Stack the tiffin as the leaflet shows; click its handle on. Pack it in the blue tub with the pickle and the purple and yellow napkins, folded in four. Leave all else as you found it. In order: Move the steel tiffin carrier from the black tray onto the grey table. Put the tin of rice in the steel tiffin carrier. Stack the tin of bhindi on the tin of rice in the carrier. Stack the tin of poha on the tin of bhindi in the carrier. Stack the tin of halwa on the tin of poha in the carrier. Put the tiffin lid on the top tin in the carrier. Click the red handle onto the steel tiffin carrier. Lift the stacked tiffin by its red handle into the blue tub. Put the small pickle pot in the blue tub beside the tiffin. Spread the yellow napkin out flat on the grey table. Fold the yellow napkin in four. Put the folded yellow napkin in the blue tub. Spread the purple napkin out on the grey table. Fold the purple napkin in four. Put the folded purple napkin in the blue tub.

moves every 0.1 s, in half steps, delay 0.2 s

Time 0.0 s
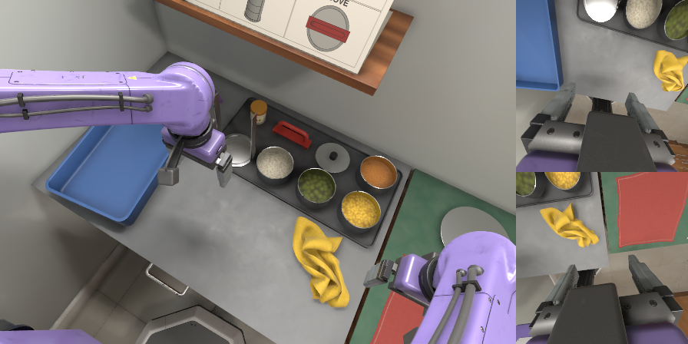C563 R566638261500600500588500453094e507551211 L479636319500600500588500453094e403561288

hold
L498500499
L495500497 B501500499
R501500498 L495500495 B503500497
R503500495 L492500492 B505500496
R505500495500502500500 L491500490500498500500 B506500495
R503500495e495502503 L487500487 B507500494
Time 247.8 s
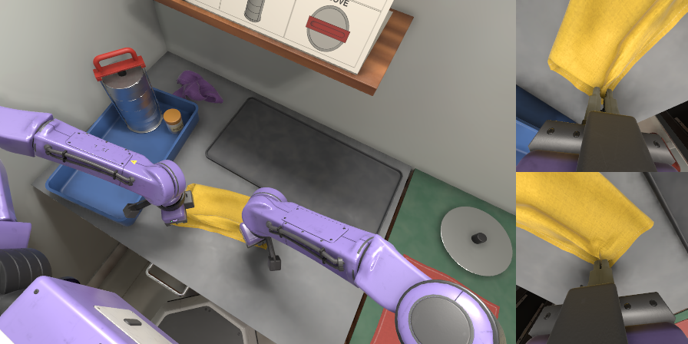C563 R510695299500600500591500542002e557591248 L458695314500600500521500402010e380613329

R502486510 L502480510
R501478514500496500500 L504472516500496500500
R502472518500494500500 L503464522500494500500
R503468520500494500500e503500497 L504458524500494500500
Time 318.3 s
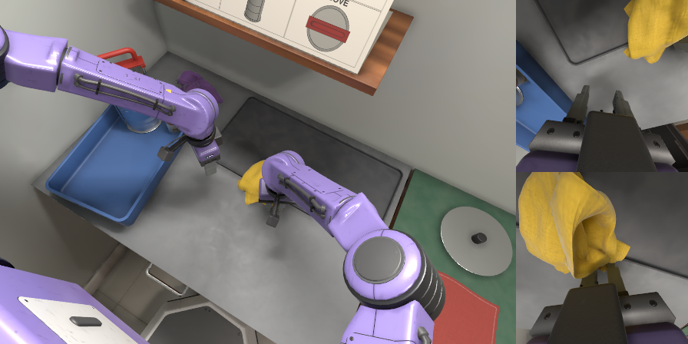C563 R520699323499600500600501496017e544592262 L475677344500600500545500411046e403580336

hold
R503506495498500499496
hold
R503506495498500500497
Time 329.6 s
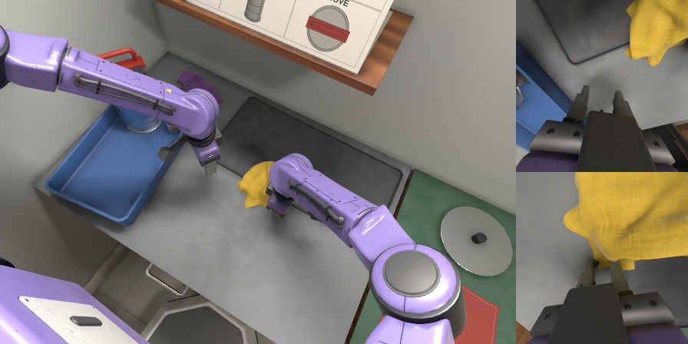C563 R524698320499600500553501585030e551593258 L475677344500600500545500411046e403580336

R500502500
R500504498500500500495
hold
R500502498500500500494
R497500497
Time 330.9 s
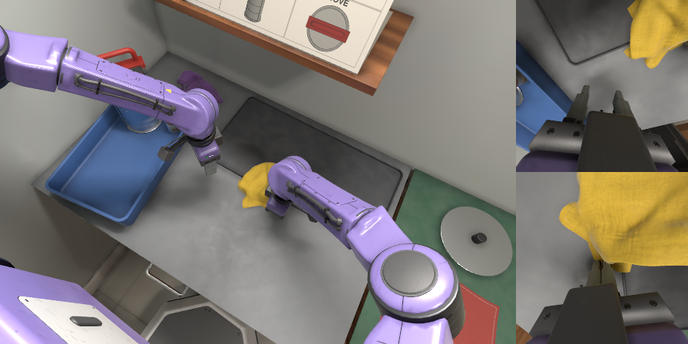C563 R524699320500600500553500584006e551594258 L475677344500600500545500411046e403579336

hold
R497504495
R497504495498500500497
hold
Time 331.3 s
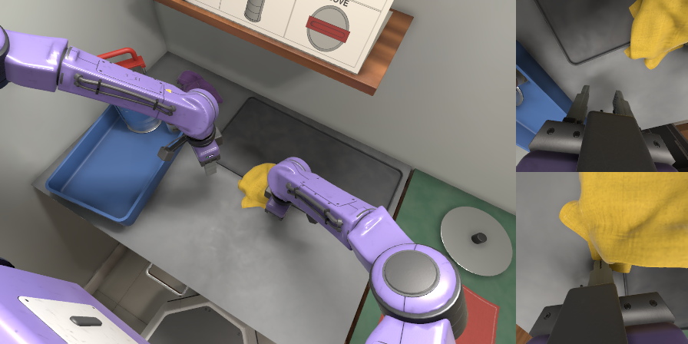C563 R524699319500600501553500584002e551593258 L475677344500600500545500411046e403580336

R499504496
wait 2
R501498498
R501496494
R504486491
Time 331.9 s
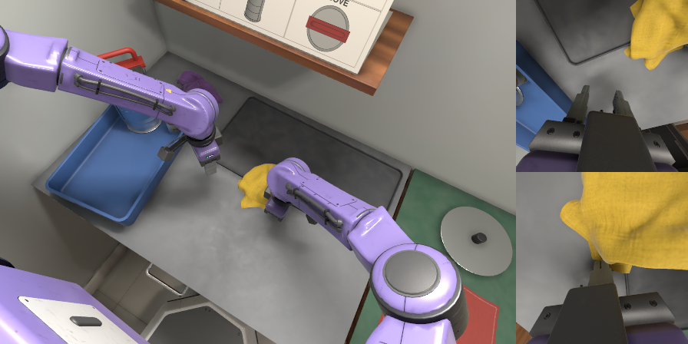C563 R523699319499600500554500584001e551593258 L475677344500600500545500411046e403580336

R505476486
R509466486500502500500
R510462481
R510458481500504500500
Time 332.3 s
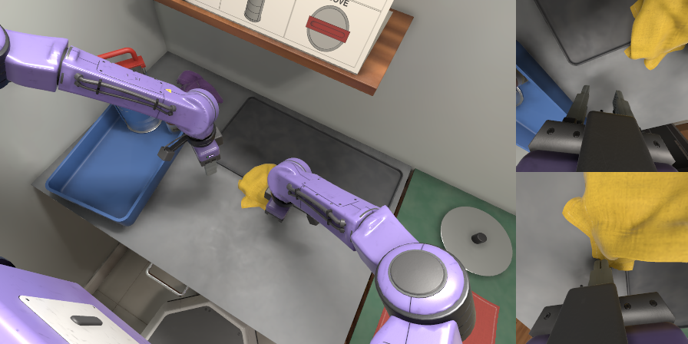C563 R524697317500600500553500585001e553591257 L475677345500600500545500411046e403580336

R511456479
R512458474500504498500
R517462469500504498500e528464479
R522468462498506500500
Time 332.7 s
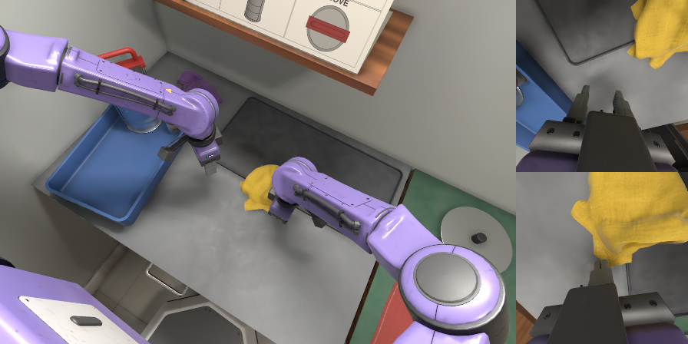C563 R525690314500600500555500584001e556584255 L475677344500600500545500411046e403580336

R527472457498506500500
R530474452498506500500
R531476449500506500500
R533478447500508500500
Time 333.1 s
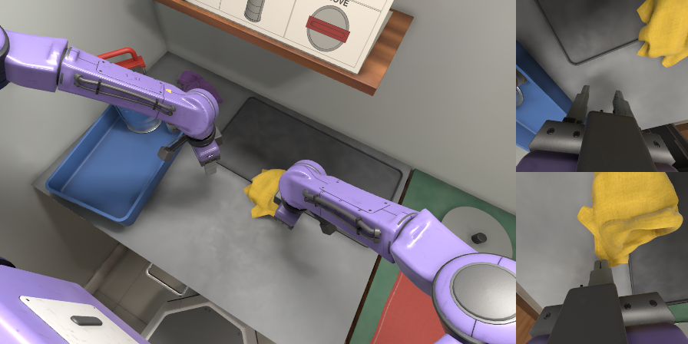C563 R529685309500600500557500582001e562578251 L475677344500600500545500411046e403580336

R533478447e537472456
R533478447498508500500e536476454
R533478447498506500500
R530478452498506500500
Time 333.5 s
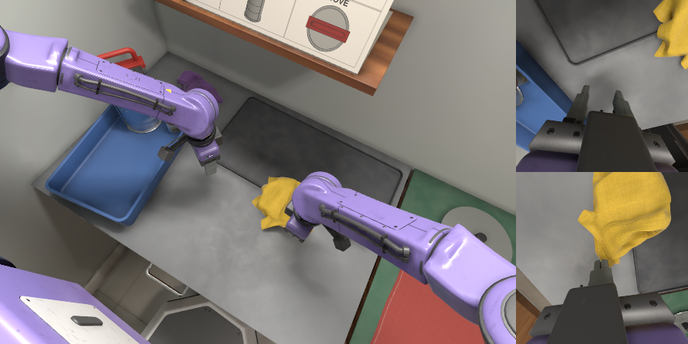C563 R534681300500600500560500580001e567572245 L475677344500600500545500411046e403580336

R527482457500506500500
R519486467
R513490476
hold
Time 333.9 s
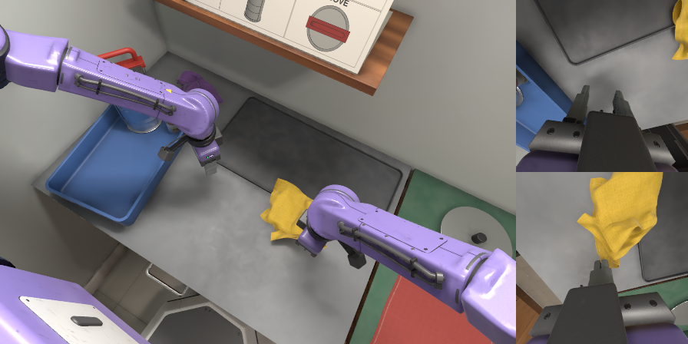C563 R538678293500600500563500578001e573568237 L475677344500600500545500411046e403580336

R505498495498502500500
hold
hold
hold
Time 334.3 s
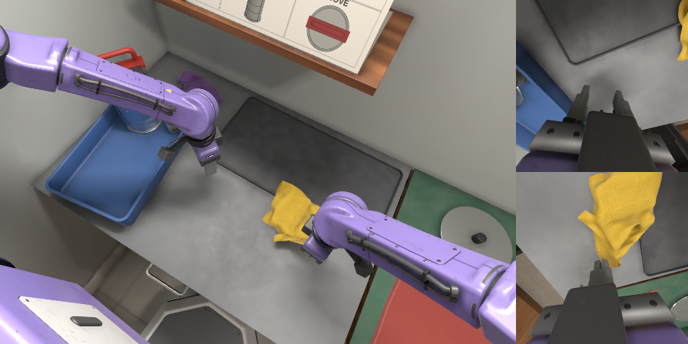C563 R541676289500600500564500577001e574566235 L475677344500600500545500411046e403580336

R498494499 L501498498501502498505
R496486499 L503496495501506496500
R494472499 L504494491502510489500
R492458500 L507490486501516485500
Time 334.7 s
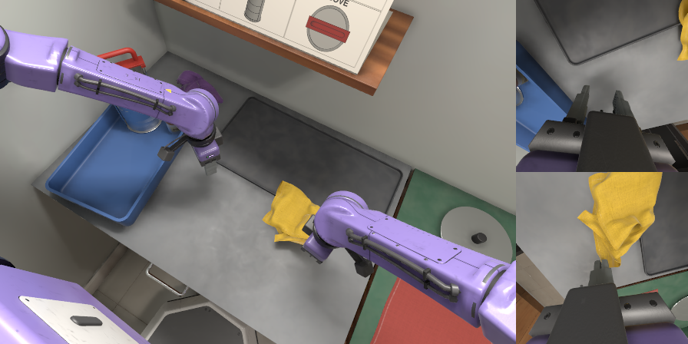C563 R541676289500600500564500577001e574566235 L475677344500600500545500411046e403580336

R489444498e500468484 L508486482502520481500
R487434499e498462482 L511484477501524477500
R485428499e499460478 L510484475502524475500
R485426499e495462481 L512484474502526475500
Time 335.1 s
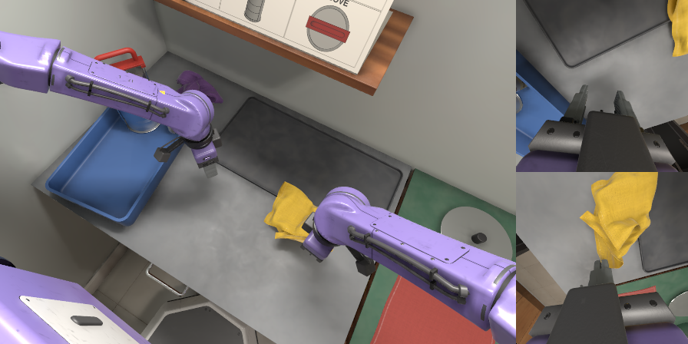C563 R540671289500600500564500577001e574562233 L476676343506600501539498408051e399580335

R485428499e495462479 L512482474502526475500
R485428499e493464481 L512482474500526475500
R484428500e493464481 L512482474500526475500
R485426499e493464479 L512482474500526475500
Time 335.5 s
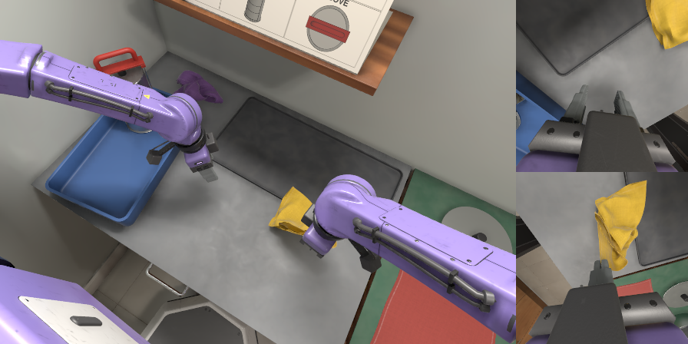C563 R537658289500600500564500577001e573556229 L478672339521598500523495403051e392581334

R485428499e491464480 L512480474502526475500
R485428499500500498500e491466480 L510480473502526475500
R485428499 L510480473502526475500
R485426499 L510482473502526475500
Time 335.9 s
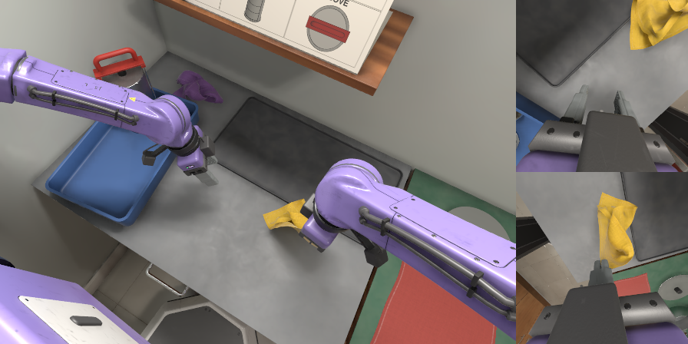C563 R535647289500600500564500577001e572550226 L480670335533594497510493401051e386582332

R485428497 L512482472502526475500
R485428499 L512480472500526475500
R485428499 L512480472500526475500
R485428499e490474482 L510480475500526475500
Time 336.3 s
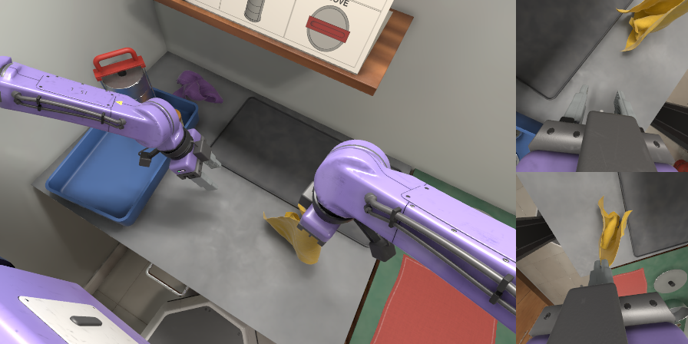C563 R532634289501600500564499577001e570544222 L482666330546588492492495400051e380584329

R485432499 L509482475501524477500
R487442499 L507484478501520479500
R492456500 L506486482500516484500
R494470499 L505492488501510487500
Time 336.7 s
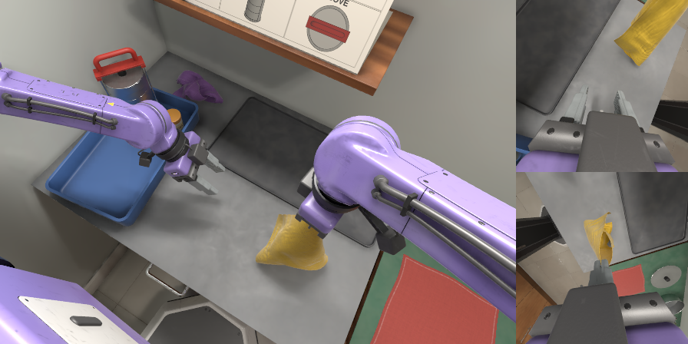C563 R530622289501600500564500577001e568539219 L484663326556581484476498403051e376585327

L502496493501506494500
R500492500
hold
hold
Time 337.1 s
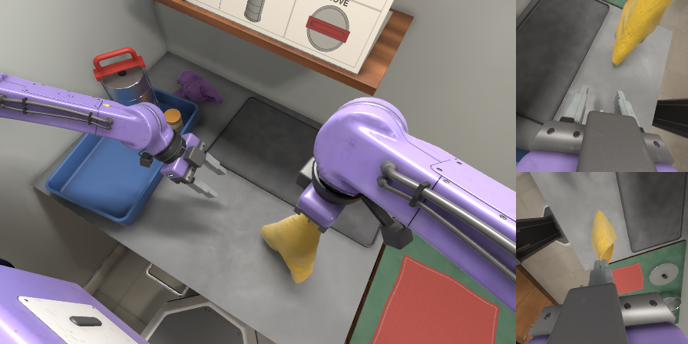C563 R529616289501600500564500577001e567537218 L485661323561577481469500405051e375586326

R500500500
hold
hold
hold
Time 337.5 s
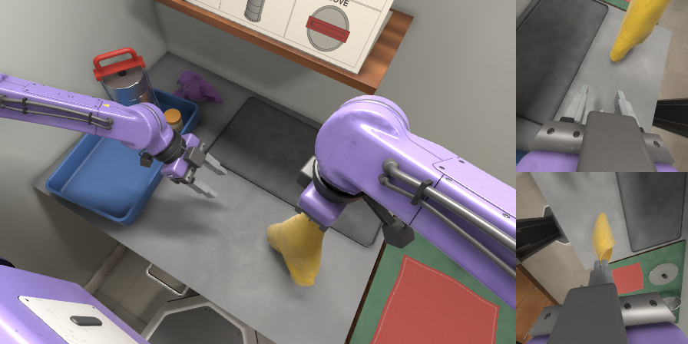C563 R529615289501600500564500577001e567537218 L485661323561577480469501405051e374586326

hold
hold
hold
hold
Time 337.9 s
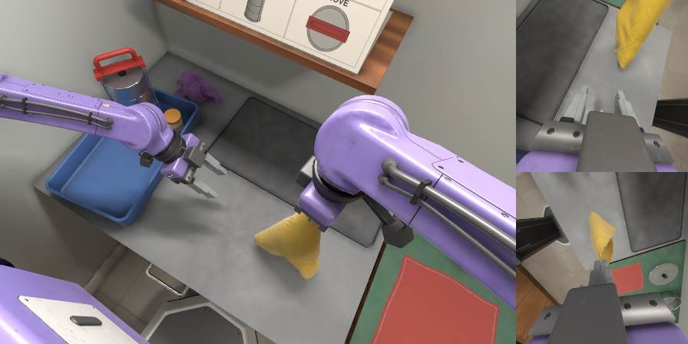C563 R529616289501600500564500577001e567537218 L485661323561577480469501405051e375586326

hold
hold
hold
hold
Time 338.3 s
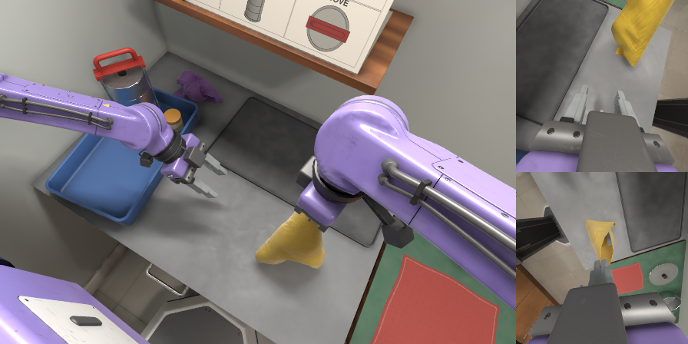C563 R529616289501600500564500577001e567537218 L485661323561577480469501405051e375586326

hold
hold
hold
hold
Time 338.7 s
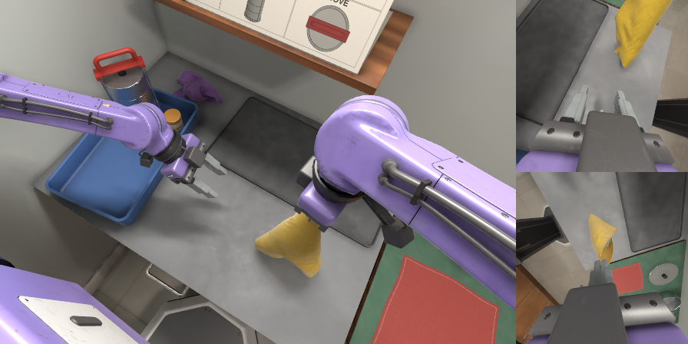C563 R529616289501600500564500577001e567537218 L485661323561577480469501405051e375586326

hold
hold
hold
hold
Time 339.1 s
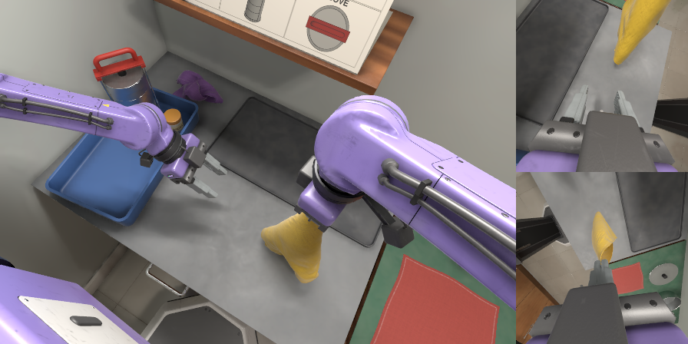C563 R529616289501600500564500577001e567537218 L485661323561577480469501405051e375586326

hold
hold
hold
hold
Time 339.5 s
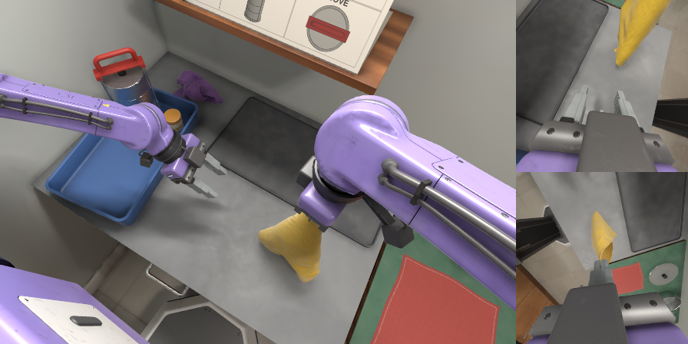C563 R529616289501600500564500577001e567537218 L485661323561577480469501405051e375586326

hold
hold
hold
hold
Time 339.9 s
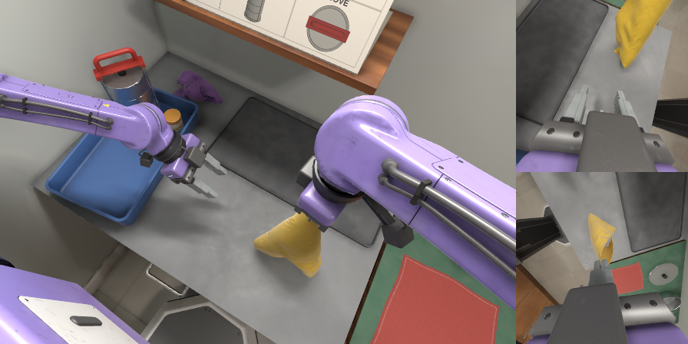C563 R529616289501600500564500577001e567537218 L485661323561577480469501405051e375586326

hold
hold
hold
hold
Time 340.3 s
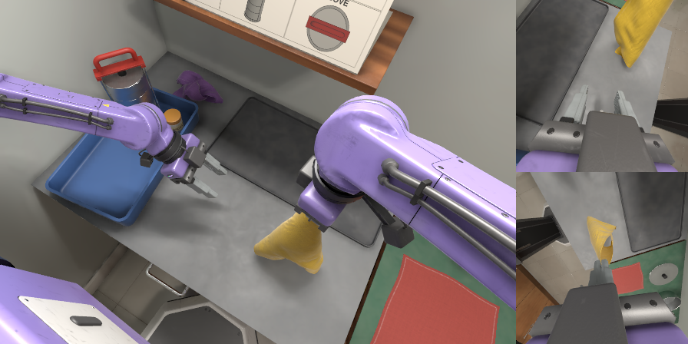C563 R529616289501600500564500577001e567537218 L485661323561577480469501405051e375586326

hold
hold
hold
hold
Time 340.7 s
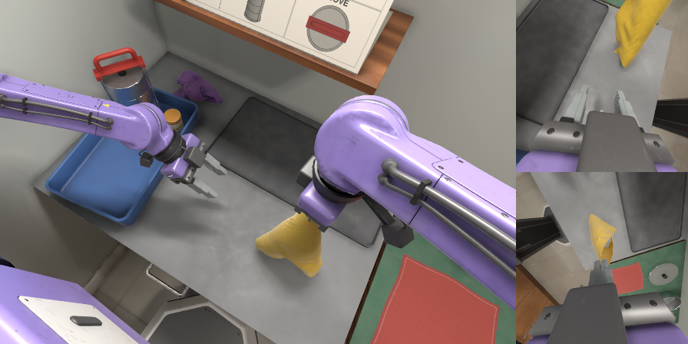C563 R529616289501600500564500577001e567537218 L485661323561577480469501405051e375586326

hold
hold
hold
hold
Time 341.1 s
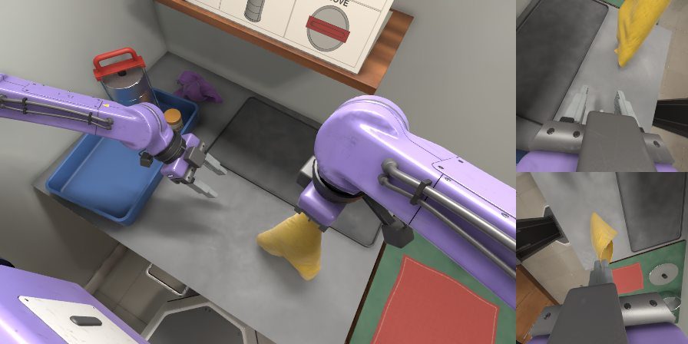C563 R529616289501600500564500577001e567537218 L485661323561577480469501405051e375586326

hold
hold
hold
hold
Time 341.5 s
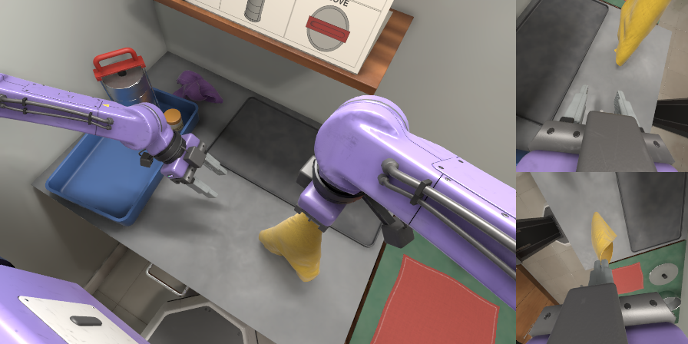C563 R529616289501600500564500577001e567537218 L485661323561577480469501405051e375586326

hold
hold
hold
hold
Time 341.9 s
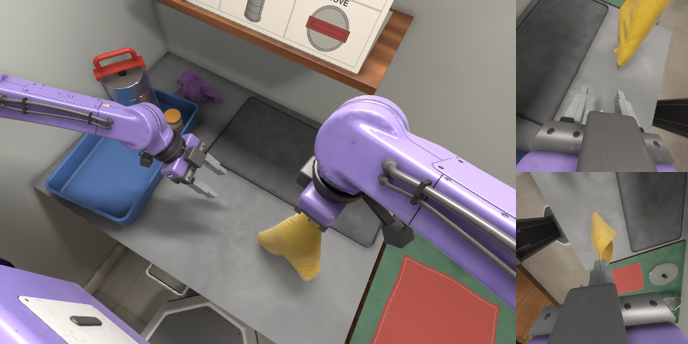C563 R529616289501600500564500577001e567537218 L485661323561577480469501405051e375586326

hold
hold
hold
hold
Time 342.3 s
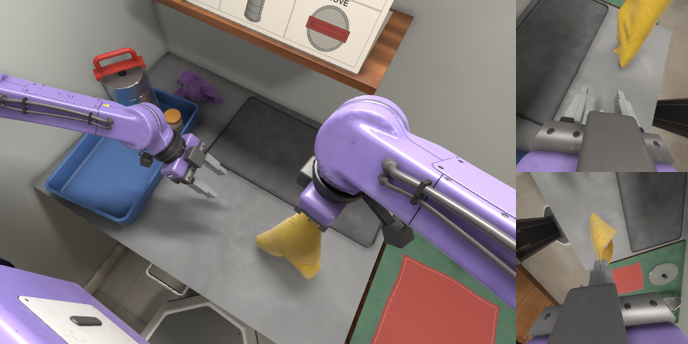C563 R529616289501600500564500577001e567537218 L485661323561577480469501405051e375586326

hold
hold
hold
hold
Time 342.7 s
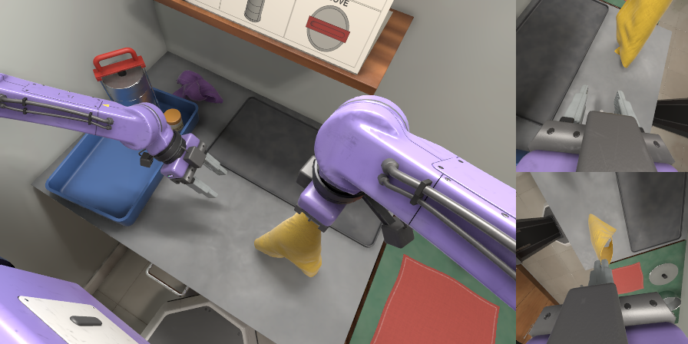C563 R529616289501600500564500577001e567537218 L485661323561577480469501405051e375586326

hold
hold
R500496500500492500500
R499494502500482500500
R499488504500470500500
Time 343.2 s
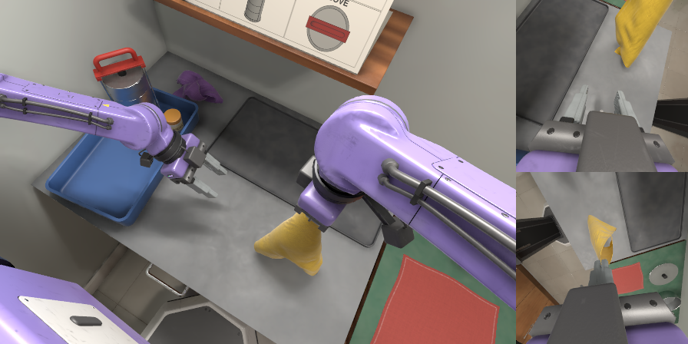C563 R529616289501600500564500577001e567537218 L485661323561577480469501405051e375586326

R499486504500460500500
R499484506500454500500
R499484506500450500500e513520503
R498482507500450502500
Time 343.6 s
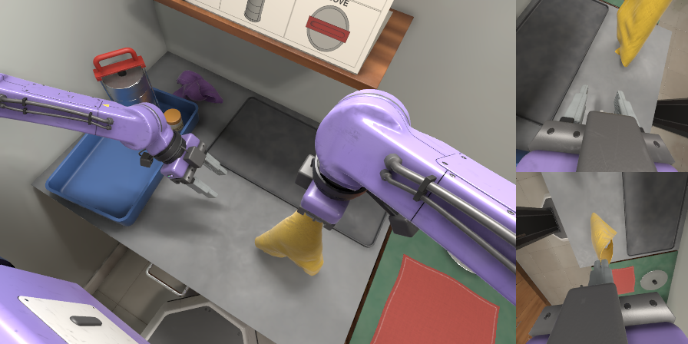C563 R529614289501600500550500587001e567537218 L485661323561577480469501405051e375586326

R498482507500450500500
R499482506500450500500
R499482506500450500500
R498482507500450500500
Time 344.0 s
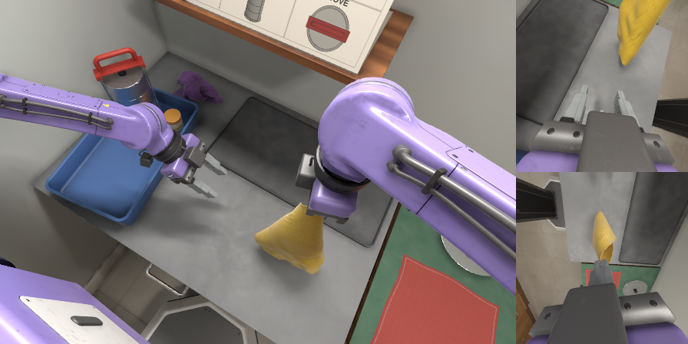C563 R528611290500600500527500596001e569540219 L485661323561577480469501405051e374586326

R498482507500450500500
R498486507500450500500e509518510
R498490507500450500500
R498492507500450500500
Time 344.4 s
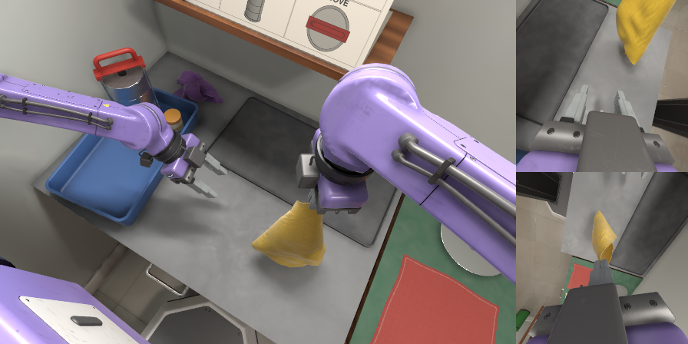C563 R528608292500600500494500600001e570542220 L485661323561577480469501405051e374586326

R498496507500450500500
R498496509500450500500
R498498509500450500500
R498498509500450500500
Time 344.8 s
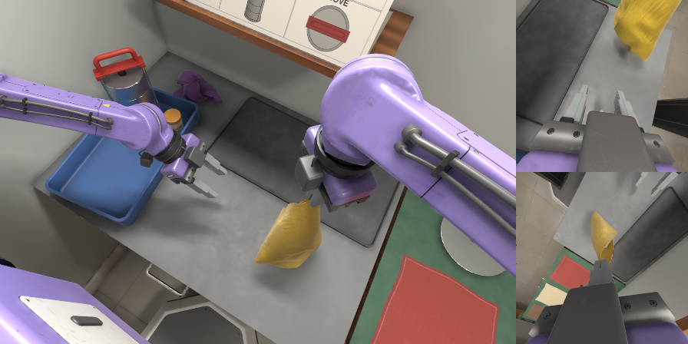C563 R528607293500600500466500594001e571545221 L485661323561577480469501405051e374586326

R498498507500450500500e509524512
R498498507500448500500
R498498507500450500500
R500498508500450500500
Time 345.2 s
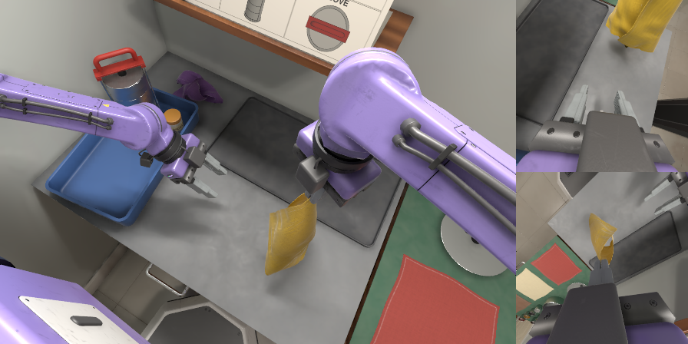C563 R527606294500600500441500581001e572548223 L485661323561577480469501405051e374586326

R498498509500450500500
R498498507500450500500
R498498507500450500500
R498498507500450500500
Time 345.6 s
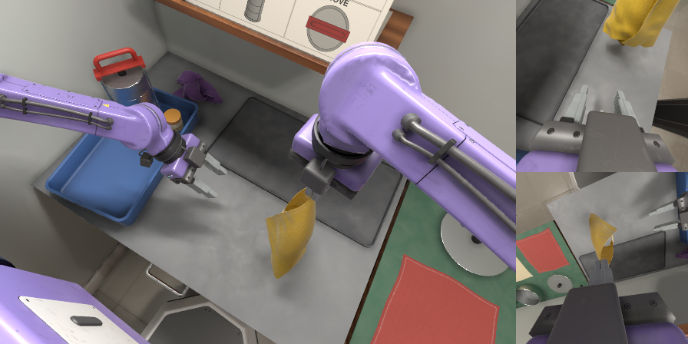C563 R527606296500600500420500560001e573551225 L485661323561577480469501405051e374586326

R498498507500450500500
R498500507500450500500e505524513
R498500507500450500500
R498500507500450502500
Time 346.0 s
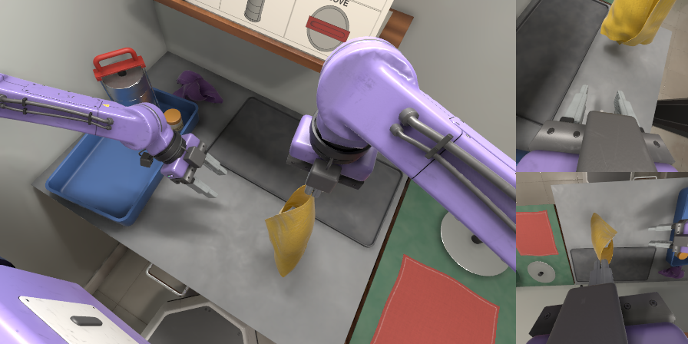C563 R527606297500600500406500535001e573553227 L485661323561577480469501405051e374586326

R498500507500450500500
R498500507500450500500
R496500507500450500500
R496500507500450500500
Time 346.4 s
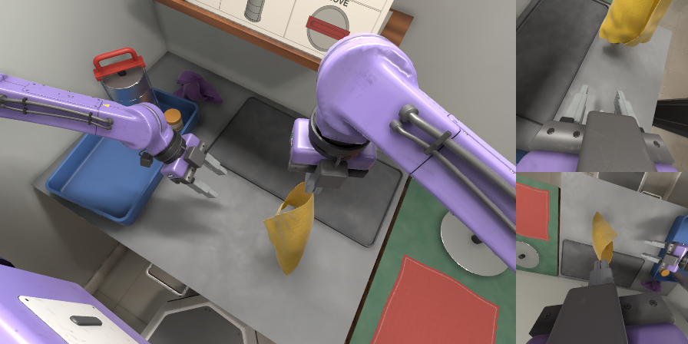C563 R526606298500600500400500506001e574557229 L485661323561577480469501405051e375586326

R496500507500450500500e503526512
R497500505500450500500
R497500505500450500500
R497500505500450500500
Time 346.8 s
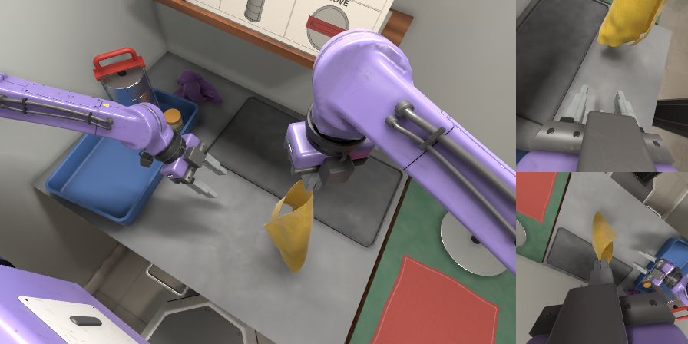C563 R526606299500600500403500478001e574560231 L485661323561577480469501405051e375586326

R496500507500450500500
R496498507500448500500
R496500507500450500500
R497500505500458500500
